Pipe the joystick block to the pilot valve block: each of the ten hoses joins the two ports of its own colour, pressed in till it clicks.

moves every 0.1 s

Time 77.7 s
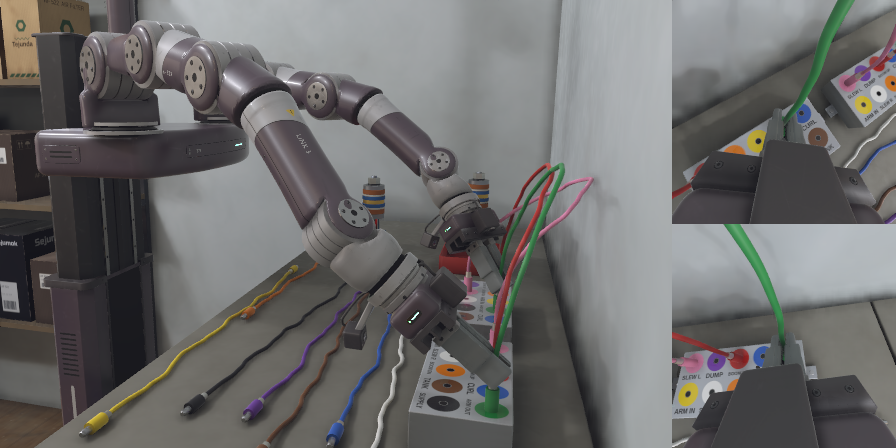C511 R546573403575564486480501402008e465492450 L566573480536575445416501445008e499497549

hold
hold
R497510504502500502500 L497511503
R498506503501500501500 L497507502501500501500
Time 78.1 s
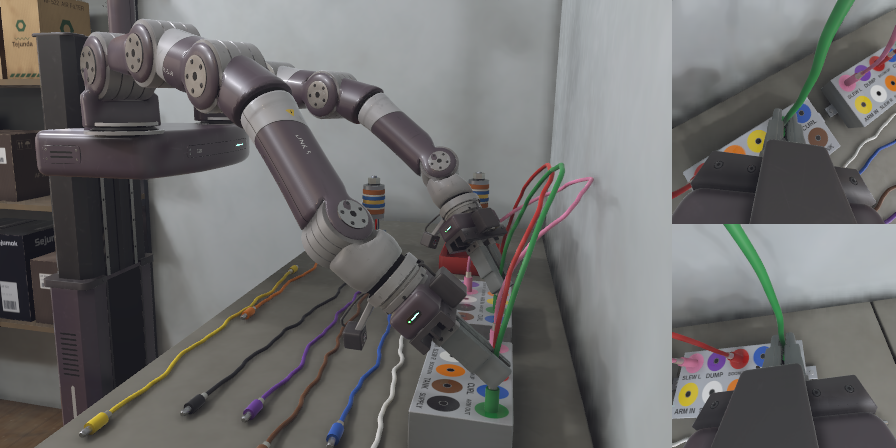C511 R546573403576564486480502402008e465492450 L566573480536576445416500445008e499496549

R498502502 L498503502499500500500
R498499502501500500500 L498500502
R499498502 L499498502
R499497501500500499500
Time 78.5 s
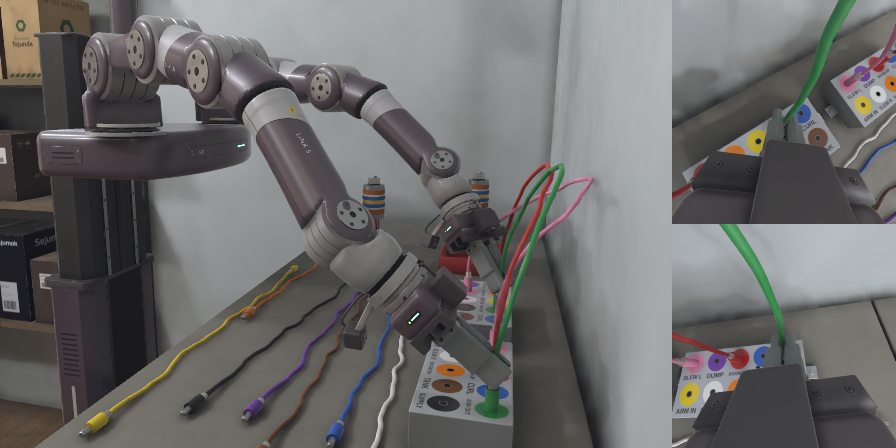C511 R546573403575564486480503402008e465490449 L566573480536575445416500445008e499493549

L499497501499501499500
hold
hold
hold
R499497502500500500514 L499497502499500500514
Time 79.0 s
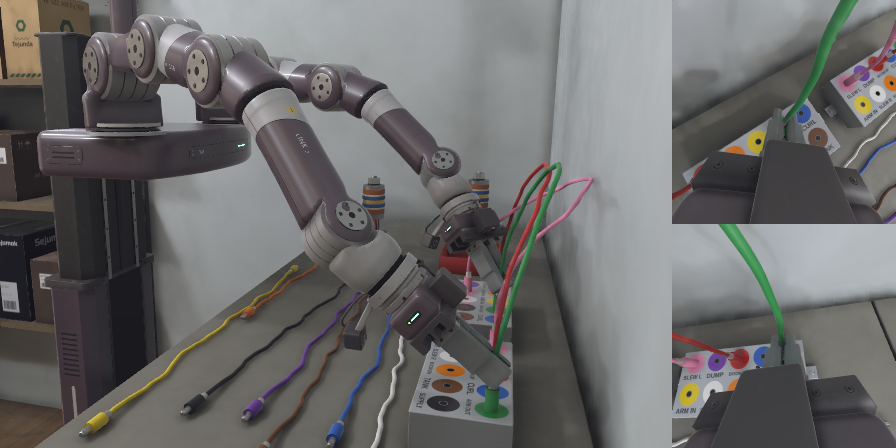C511 R546573403576564486480503402008e465490449 L566573480536575444416500446008e499492549

hold
L498499502
hold
R496498502 L497498503
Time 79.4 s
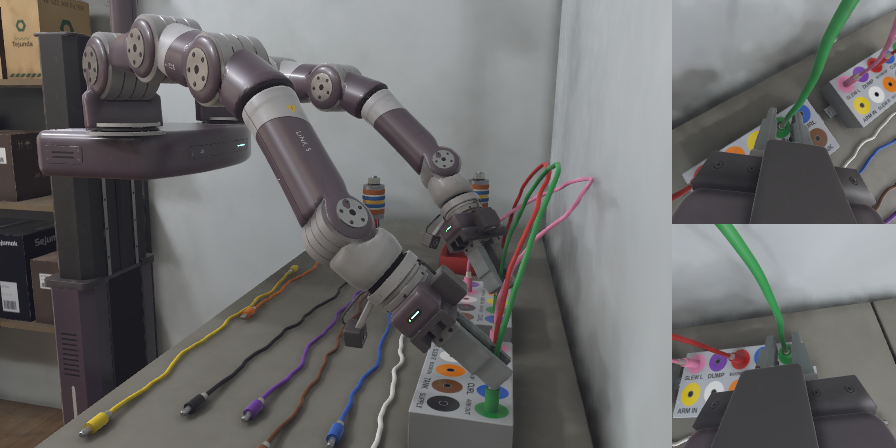C511 R546572403576564486480503402022e465489449 L567573480536575444416500446022e499492549

R491494503 L495492507
R485487504499500500500 L491486512
R477481507499499501500 L487478519501500500500
R469475509499498502500 L483471525503501501500
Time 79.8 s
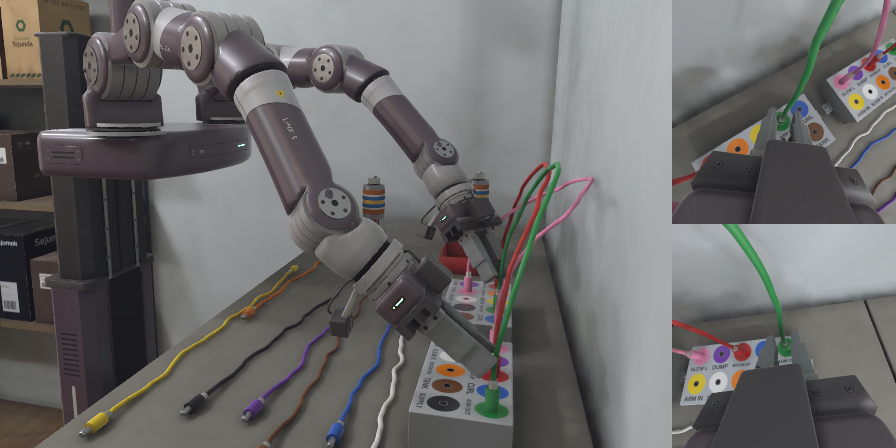C511 R541568404576564486480502402022e463481449 L564567483536575444416500446022e500481550

R462471510498497504500 L479465531505502503500
R459471513496496507500 L475466536507503504500
R460478518495494509500 L468474540509504505500
R463486523495493510500 L463484543511504506500
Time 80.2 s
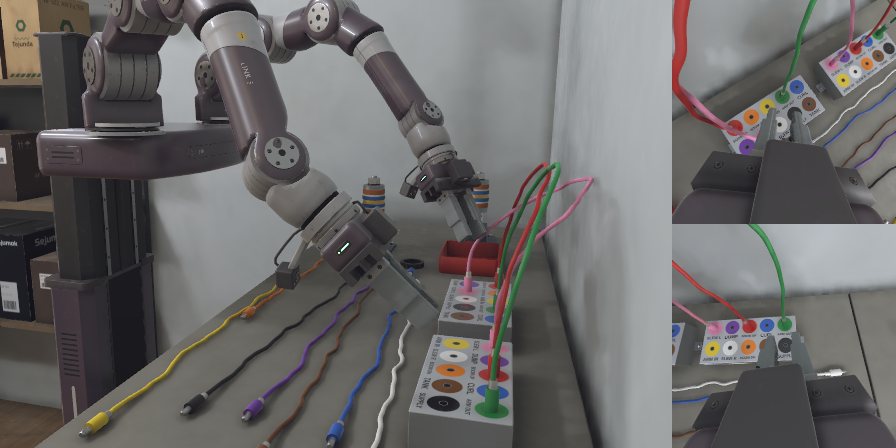C511 R525557409571569486486495401022e456462450 L555554497531581450414501449022e497458555

R467493527495493511500 L460494544512505507500
R469498529494493512500 L459499545512505507500
R471502530494492512500 L458502545512505507500
R472503531494492511505 L457504545512506506505
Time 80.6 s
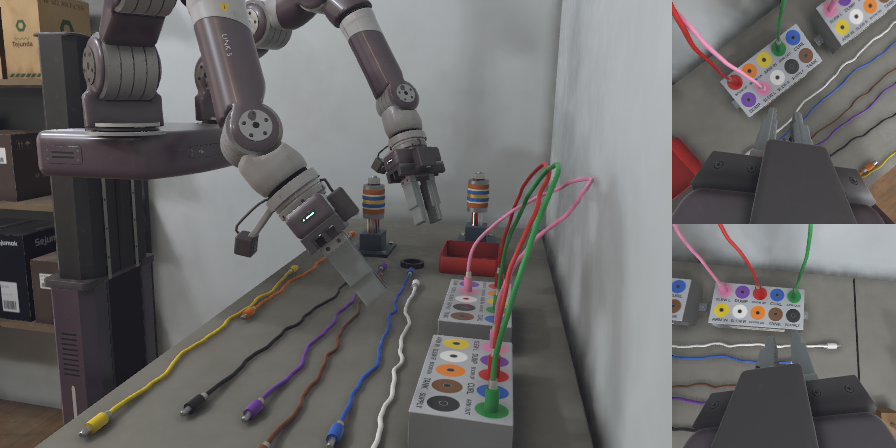C511 R512555419562578486497485401022e452451456 L539552514520590462411501455022e492444561

R473504531495493511500 L458506544512506506500
R474505532495493511500 L459507544511506506500
R475506533494492512500 L460507546511506506500
R476506534493491513500 L462508548512507505500
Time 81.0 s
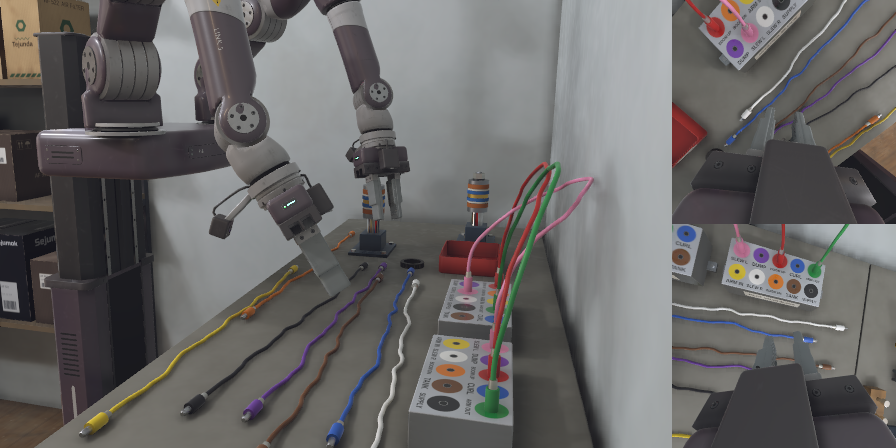C511 R501557431551585485511477403027e450446464 L522554532510596475407501463027e489437565

R477506535493491513500 L465508550513507505500
R479506537493491513500 L467508551513507505500
R480506538493491514500 L470508553514508505500
R482506539492491514500 L473508554514508505500
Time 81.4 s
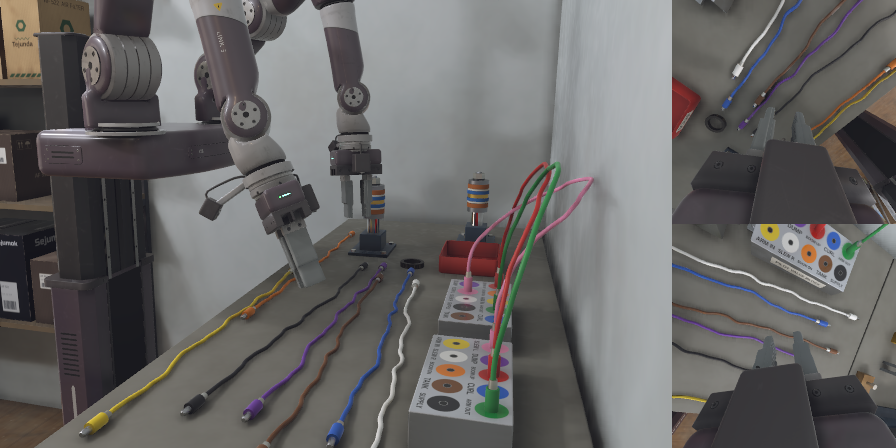C511 R492560446537591481528470409027e446445477 L509557552502600492404500474027e488433568

R484506539492491514500 L477509555514508504500
R485506539492490515500e491508534 L481508555514508503500e505502506
R487506538492490515500e501504526 L485507554514509503500e509505511
R489506536492490514500e509501523 L489506552514509503500e510507512
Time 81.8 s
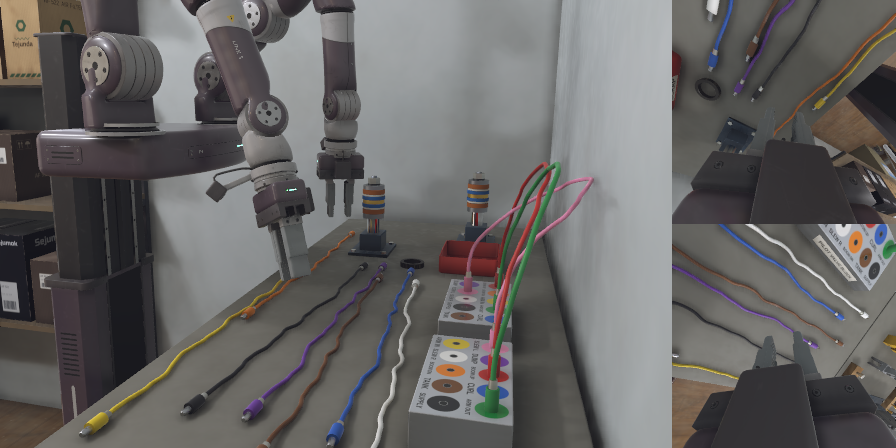C511 R486563461521594473547466418027e442448493 L500560575497599511401499486027e491434573

R491506536492491514500 L492507552514508502500
R492506536492491515500e523499521 L494507552514508501500e506507508
R492505536492490514500 L495506552514509500500
R491505537492490514500 L497506551513509500500
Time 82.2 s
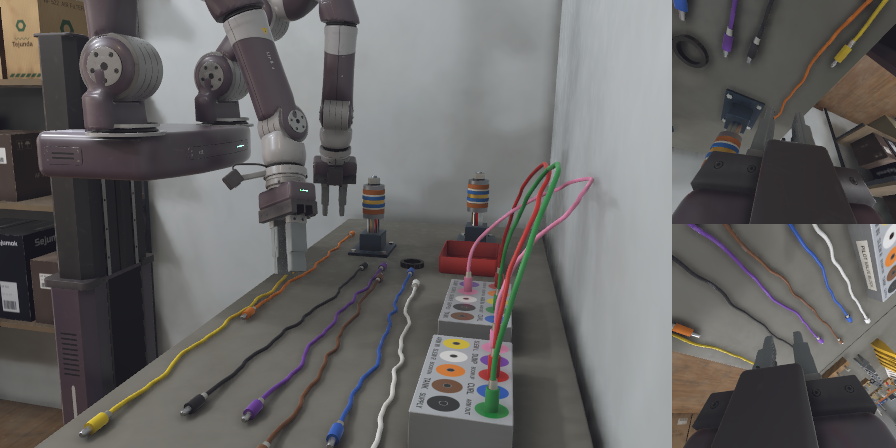C511 R483565476506593463564468430027e449449502 L498563596497596529400498498027e495439580

R491505537492491515500 L498506551513508499500
R491505537492491515500e524508531 L499505551514508499500
R490505537493490514500 L500505550514508498500
R489505537493490514500 L502505549513508498500
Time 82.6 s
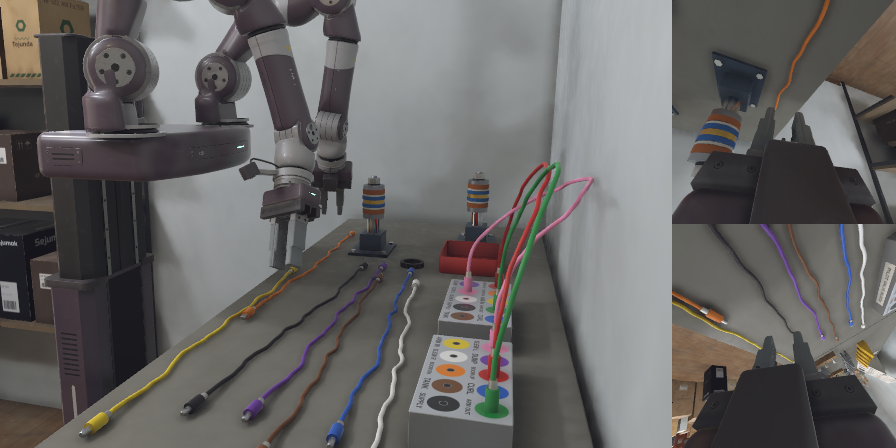C511 R479567491494587451579474445027e457452515 L497566617502589546400497509027e498445589

R488505537493491515500 L504505548513508497500
R487505537493491515500 L506505547514508496500
R486505538492491515500 L510505546514508496500
R484507536493491514500e510520542 L513507545513507496500
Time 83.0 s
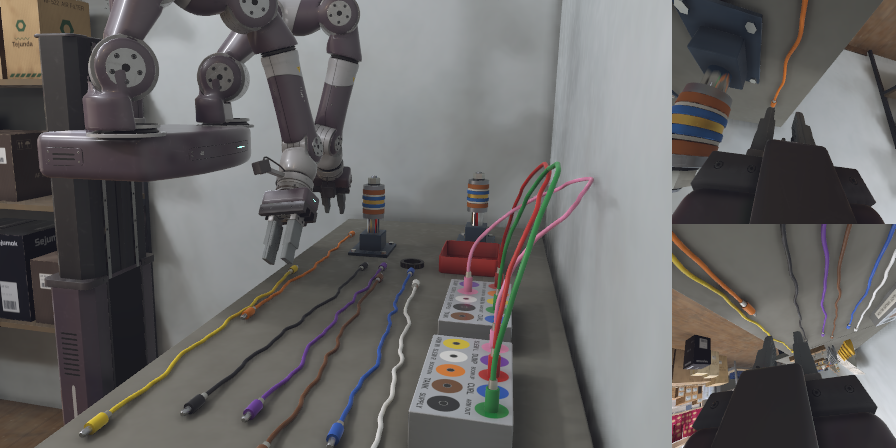C511 R474569506484577439590486459027e461459531 L500568636510579561402498519027e501454601

R482514531493491514500 L515513546512507495500
R483521523494492512500e511529537 L515520544511506495500
R487526511496495508500 L512525535508504496500
R490527500498497505500 L509525525505503497500
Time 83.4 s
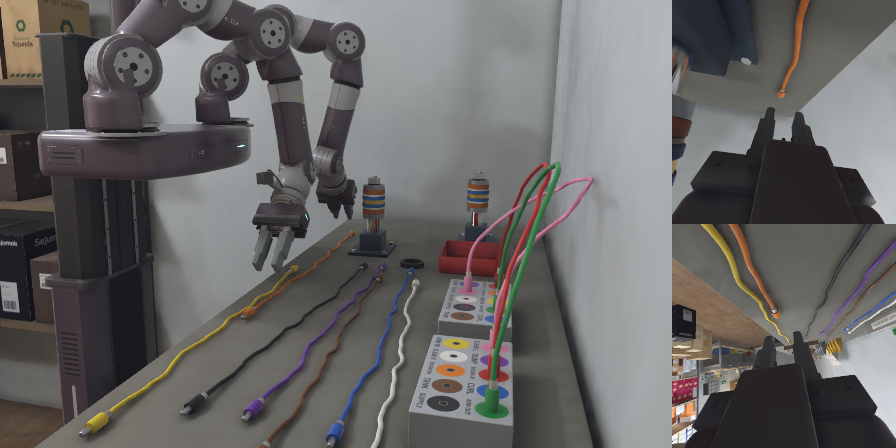C511 R468576516480568429595497470027e464470546 L505577654519569570404499527027e503468615

R493523494e512520509 L505521515
R496516494e513512507 L503514508
R498508496 L502507504
Le491504499
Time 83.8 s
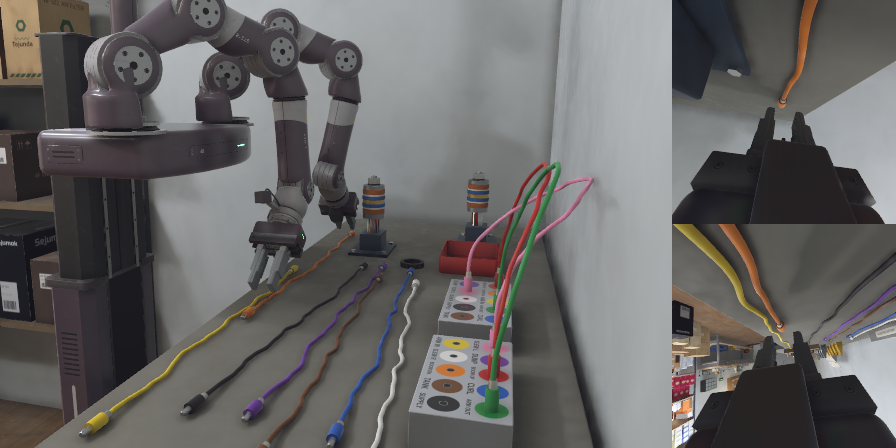C511 R466584514479567429596500471027e468477548 L507583659520567571404500528027e501476619

Le492500498
L499499499
hold
hold
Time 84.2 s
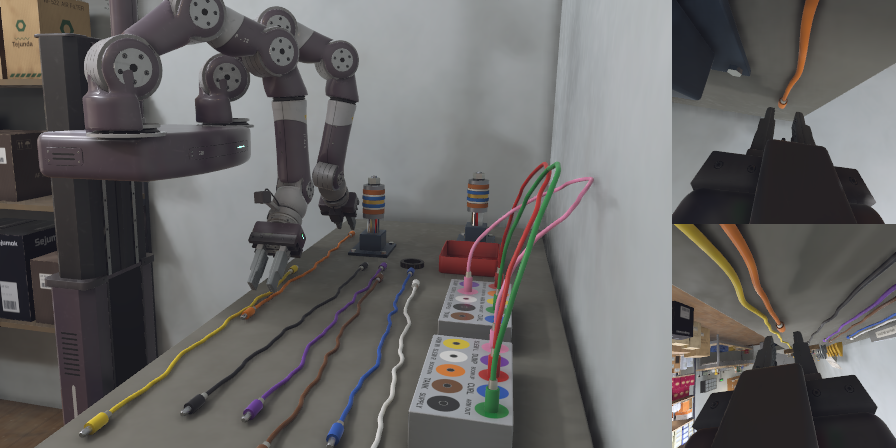C511 R466584514479567429596499471027e468476548 L507583659521567571404500528027e499475619

hold
hold
R498500498
R498501497
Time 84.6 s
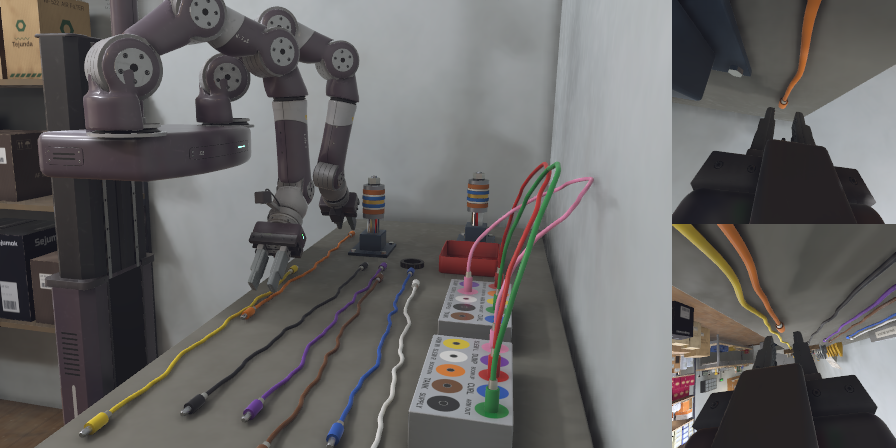C511 R466584514479567429596499471027e468476548 L507584659521567571404500528027e499475619

hold
hold
hold
R496503495500500500495 L501502504
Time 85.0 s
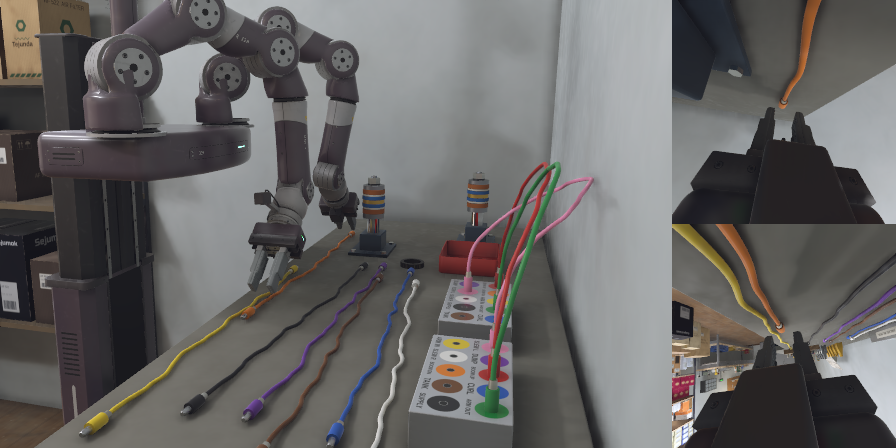C511 R466584514479567429596499471027e468477548 L507584659521567571404500528027e499475619

R493507490 L502506509501500500500
R491510486 L503509513501501500500
R492510485500499501500 L504510514
R493508486 L503507513
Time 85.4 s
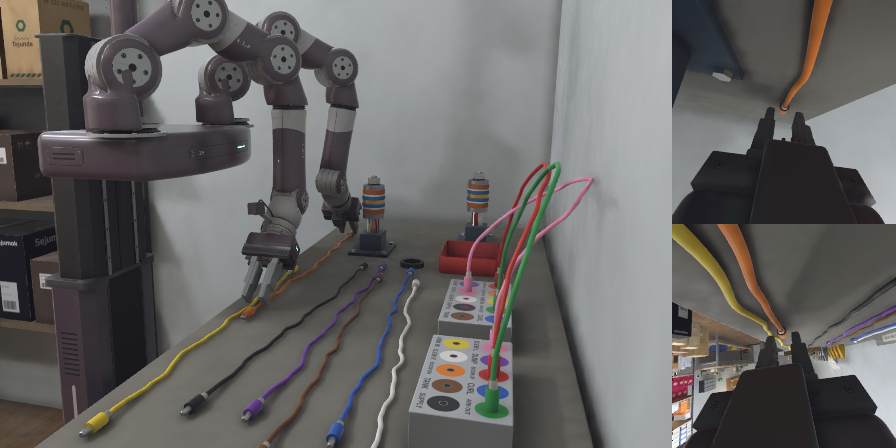C511 R463588508478567429596501472022e469480546 L509588665521567571404500529027e499480623

R495505487 L503504511
R499502489 L502500508
R501500492500500499500 L501499505
R502500495 L500500502
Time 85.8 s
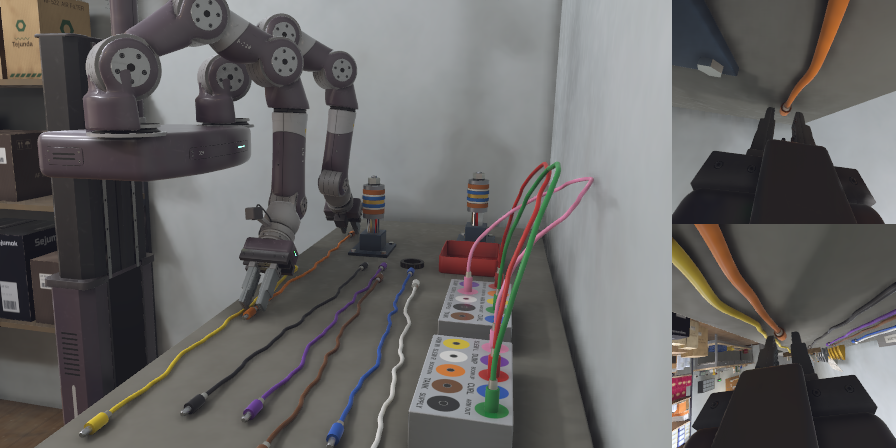C511 R463590504479567429596500472022e470481543 L510589668522567571404500529027e498481627

R501501498 L499501500
R501505499 L499504499
R500508499 L499507499
R499506499 L499505499
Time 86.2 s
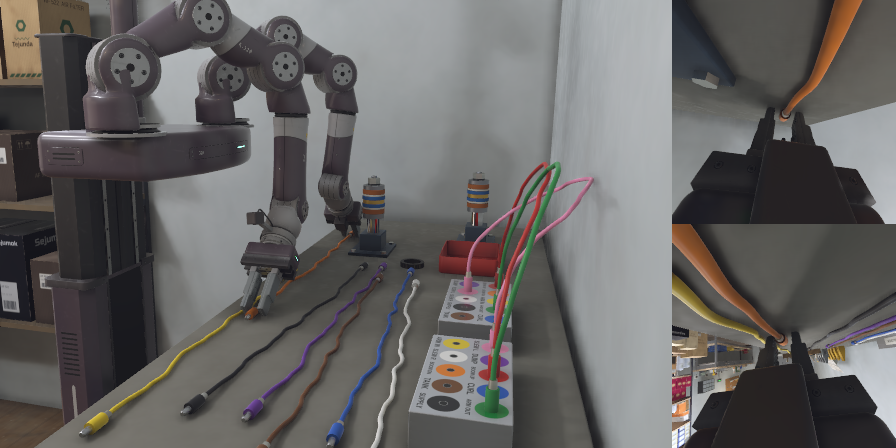C511 R463592504479567429596500472022e471484542 L510591668522567571404500529027e498483627

hold
hold
R499501500501500500478 L498500499500500500473
hold
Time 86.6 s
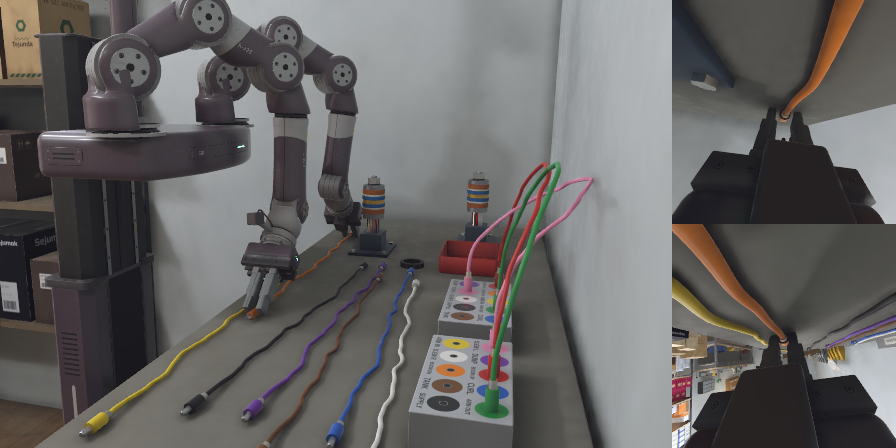C511 R464592504479567429596500472013e471484543 L510591668522566572404500529014e498483627

R498501499
hold
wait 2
R498493500 L499493499
R498484500e498493500 L499484499e493484497
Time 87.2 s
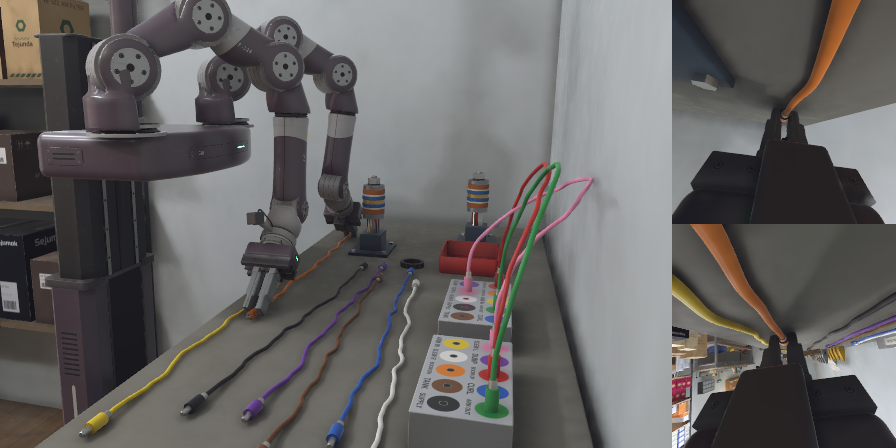C511 R463591504479567429596500472013e471483542 L510590668522567571404500529012e498483627

R499472501501501500500 L498471498499500500500
R498463502502501500500 L497462496498499501500
R498454503503502500500 L496454495497498501500
R499449503503503500500 L497449495496498501500
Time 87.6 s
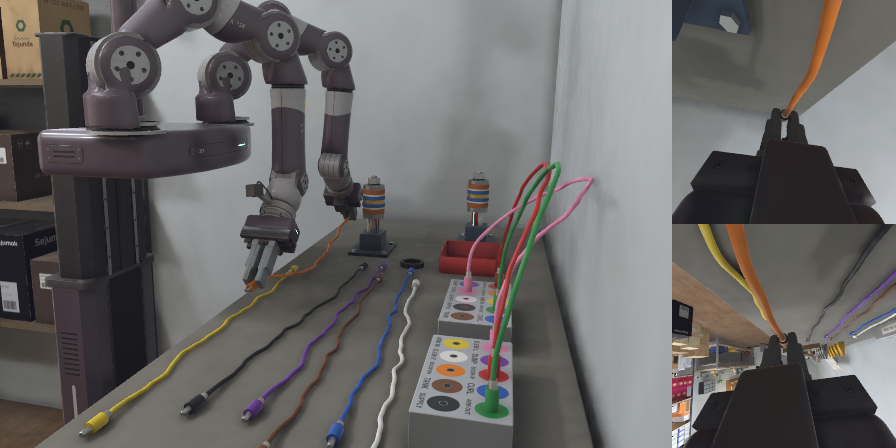C511 R464577506479569431596501471013e468467541 L510576667520569570404500528012e494467625

R499445503504503500500 L498445496496498502500
R499445503504503500500 L497445495496497502500
R499445503505504500500 L497445492495496502500
R500446501506505499500 L498446489493495503500
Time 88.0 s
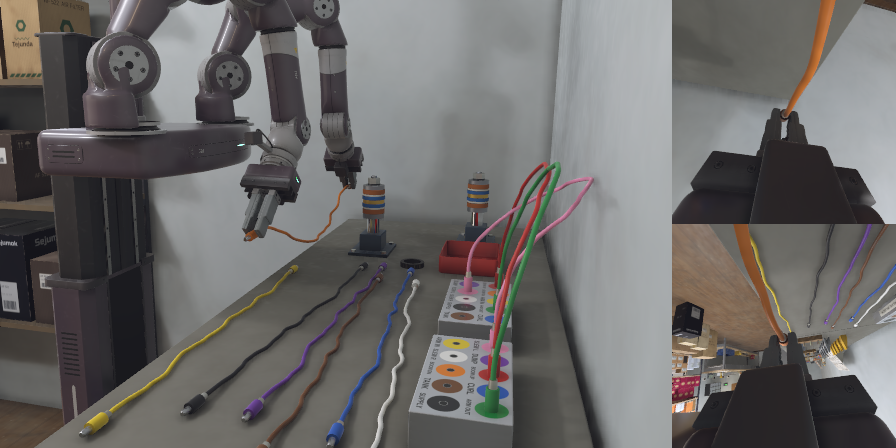C511 R464554507476574437594502467013e461444534 L509554665516574566403499525012e486443620

R503448496508507498500 L501448483490494504500
R505452492510509498500 L503452475488493503500
R508462487512511496500 L506462467486491503500
R509472482512512494500 L509474462484490503500e488477485
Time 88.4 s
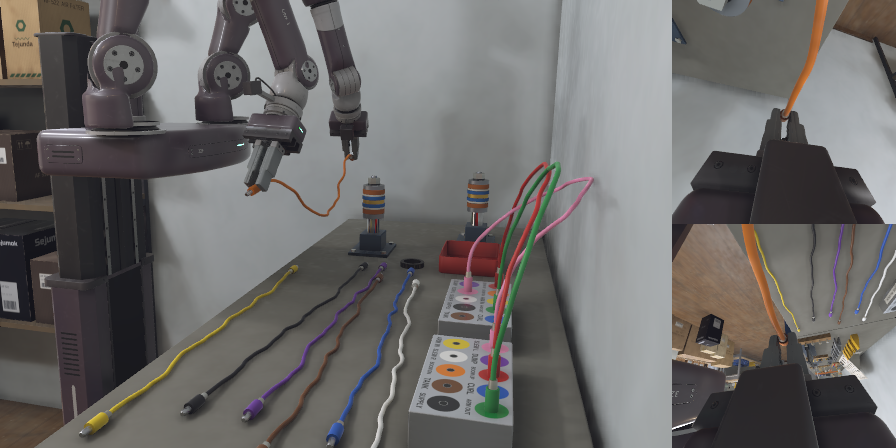C511 R466535505473583452590503456013e450426521 L510534655507584554401498515012e478423613

R511483479512513493500 L512485459483489502500
R512491477512513492500e493487473 L512492457483489501500e498495494
R512496476511513491500 L512497455483489500500
R512498475510513490500 L512498453482489499500
